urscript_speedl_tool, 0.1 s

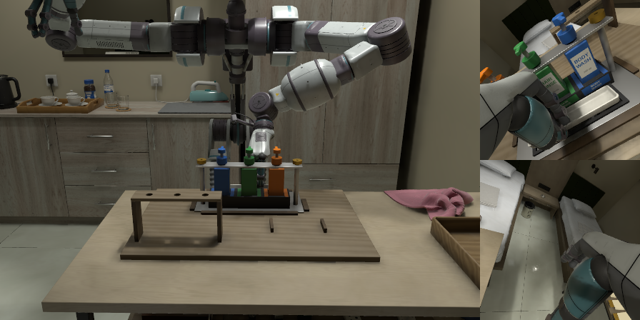R -532 13 1273, 0 100 0, -44 0 -90, 119, tips 21 -14 152, 30 130 154, 6 130 155. L 52 475 1225, 0 100 -4, 3 4 100, 0, tips 21 -49 153, 34 -67 155, 9 -68 154. Base. Camera 535, 0 31 95, 100 0 0

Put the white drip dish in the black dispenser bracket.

speedl(in_tool([0.000, 0.000, 0.000, 0.00, 0.00, 0.00]), a=5) # right
rq_move(0) # right
set_thumb([0.000, 0.000, 0.000]) # right
set_index([0.000, 0.000, 0.000]) # right
set_middle([0.000, 0.000, 0.000]) # right
speedl(in_tool([0.012, -0.010, 0.016, 0.30, 0.08, 0.00]), a=5) # left
rq_move(255) # left
set_thumb([0.000, 0.000, 0.000]) # left
set_index([0.000, 0.000, 0.000]) # left
set_middle([0.000, 0.000, 0.000]) # left
set_base([0.000, 0.000, 0.00])
